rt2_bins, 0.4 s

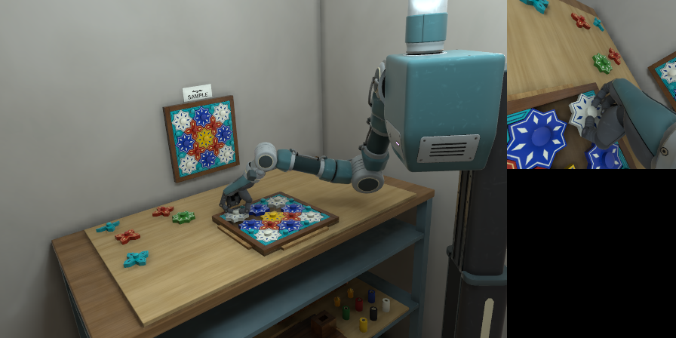R 527 -283 36, 1 1 -100, 99 -14 1, 8, tips 18 31 106, 18 63 108, 6 45 63, -10 43 56, -22 42 51. Base. Camera 292 830 580, 14 -93 -33, -99 -12 -8

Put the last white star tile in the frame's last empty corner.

0 128 128 122 128 128 128 255 128 128 128 128 128 128 128 128 128 128 128 128 128 128 128 128 128 128
